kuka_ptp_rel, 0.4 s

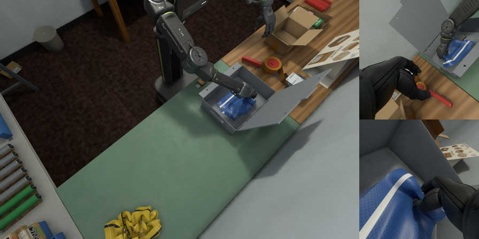R joints 69 10 -103 45 124 -37 -72, 602 1 20, 12 1 -99, 12 99 2, 4, tips 15 35 102, 18 53 105, 3 50 105, -11 50 102, -23 48 91. L joints 115 62 -112 138 62 -66 71, 431 170 283, 0 0 -100, -98 21 0, 50, tips 13 -8 105, 17 -70 105, 4 -71 105, -11 -71 102, -24 -73 91. Torso joints 780. Base. Camera 700 -631 951, -26 23 -94, 67 74 -1

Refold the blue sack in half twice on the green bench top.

R: PTP_REL {A1 3.98, A2 4.81, A3 -0.90, A4 7.78, A5 -1.03, A6 -1.10, A7 3.59}
R: GRIP(0.0)
R: SET_little({little_x -0.1, little_y -0.9, little_z 0.1})
L: PTP_REL {A1 0.02, A2 -0.01, A3 0.01, A4 0.13, A5 -0.06, A6 -0.08, A7 0.13}
